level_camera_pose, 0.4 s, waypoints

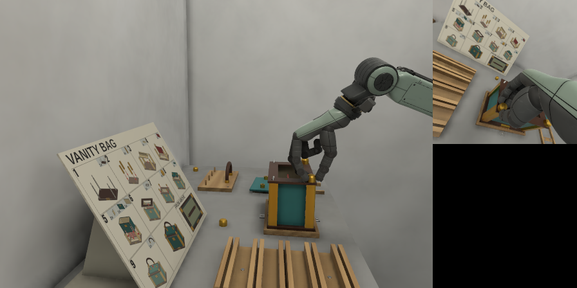R 227 219 772, 0 100 0, -91 0 41, 12, tips 13 38 148, 30 68 149, 8 70 149, -14 51 68. Base. Camera 373, 0 18 98, 100 1 0
R557555443500600500409500541012t500500500i500500500m500500500r500500500 B500500500

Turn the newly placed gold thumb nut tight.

R557555443499600500409500541015t500499499i500502500m500502500r500499500
